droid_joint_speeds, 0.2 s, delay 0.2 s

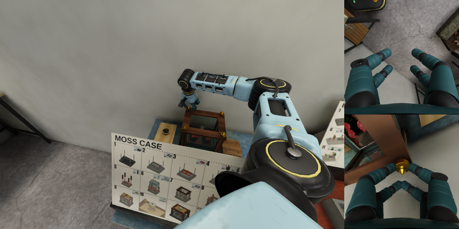R joints 81 71 -90 88 67 -82 5, 501 -500 208, 9 -33 -94, 97 26 1, 18, tips 19 -16 130, 19 19 131, -19 5 126, -19 -5 127. L joints 123 76 -121 103 -83 89 109, 444 393 297, 1 0 -100, 10 100 0, 36, tips 19 26 131, 19 -26 131, -19 -26 131, -19 26 131. Torso joints 794. Base. Head -39 44. Camera 117 -51 698, 56 -45 -70, -62 -78 0

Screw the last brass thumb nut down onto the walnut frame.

[-0.07, -0.38, 0.19, -0.75, 0.28, -0.46, 1.41, 0.97, 0.000, 0.000, 0.000, 0.000, 0.000, 0.000, 0.000, 0.000, 0.000, 0.000, 0.000, 0.000, 0.00, 0.00, 0.00, 0.00, 0.00, 0.00, 0.00, 0.68, 0.000, 0.000, 0.000, 0.000, 0.000, 0.000, 0.000, 0.000, 0.000, 0.000, 0.000, 0.000, 0.000, 0.000, 0.000, 0.00, 0.00, 0.00]
